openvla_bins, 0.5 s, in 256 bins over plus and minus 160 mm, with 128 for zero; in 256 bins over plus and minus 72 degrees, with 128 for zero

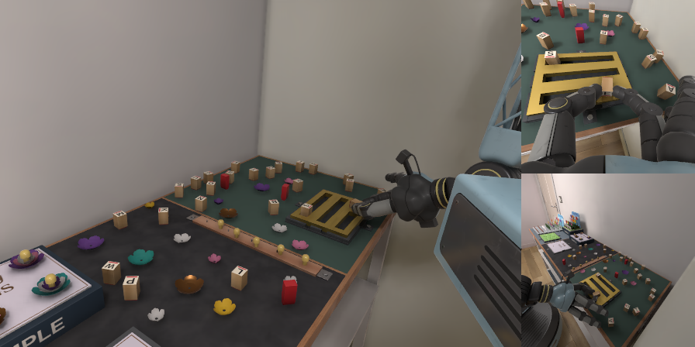R 249 74 813, -56 19 81, 75 -29 59, 14, tips 0 -21 175, 30 119 162, 0 16 177, -30 119 162. Base. Camera 394, 6 -93 -37

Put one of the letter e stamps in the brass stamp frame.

129 122 125 128 128 128 1 128 127 129 128 118 135 128 130 130 128 118 135 128 128 128
